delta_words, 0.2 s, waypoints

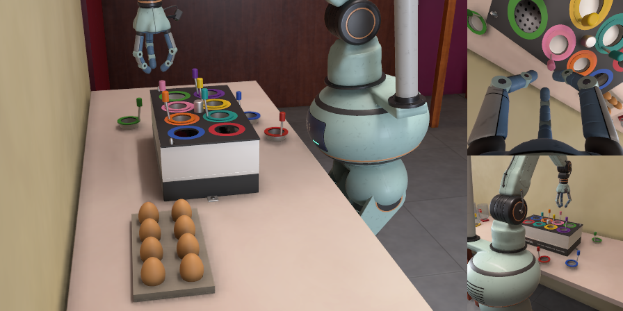R -205 397 1455, 1 100 0, 31 0 -95, 29, tips 0 -23 147, 20 11 146, -20 11 147. Base. Camera 655, 0 41 91, 100 1 0

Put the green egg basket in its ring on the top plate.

R left 18 down 13 away 47 ccw 7 close 1t500500500i500500500m500500499 B500500500
